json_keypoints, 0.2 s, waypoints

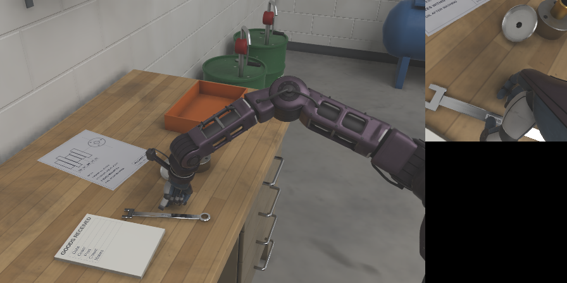R 546 -468 12, 54 20 -82, -51 -69 -51, 20, tips 14 16 91, 14 60 91, 5 37 57, -9 35 50, -18 33 46. Camera 768 326 736, -35 -77 -54, -91 41 0
{"arm": {"points": [481.1, -492.7, 110.3, 555.7, -454.6, 22.2, 535.4, -482.0, 2.0], "thumb": [13.7, 16.4, 90.5], "index": [14.2, 60.2, 90.8], "middle": [5.2, 37.1, 56.7], "ring": [-8.7, 34.6, 50.4], "little": [-18.5, 33.5, 46.5]}}

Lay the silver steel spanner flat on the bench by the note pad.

{"arm": {"points": [479.7, -496.2, 113.4, 553.7, -458.9, 24.6, 534.6, -484.6, 5.7], "thumb": [14.3, 19.2, 90.9], "index": [14.0, 61.1, 91.5], "middle": [5.2, 37.1, 61.7], "ring": [-8.7, 34.6, 52.4], "little": [-17.5, 32.5, 48.5]}}
